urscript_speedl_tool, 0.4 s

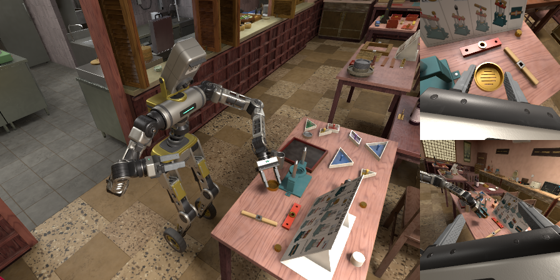R -154 610 697, 95 7 32, 32 -40 -86, 110. L 252 904 833, 24 65 -73, -95 0 -31, 58. Base. Camera 1009, -4 60 80, 100 6 0

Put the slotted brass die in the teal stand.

speedl(in_tool([0.000, 0.000, 0.000, 0.00, 0.00, 0.00]), a=5) # right
rq_move(0) # right
speedl(in_tool([-0.002, -0.184, -0.141, 0.44, 0.00, -0.37]), a=5) # left
rq_move(144) # left
set_base([0.000, 0.000, 0.000])
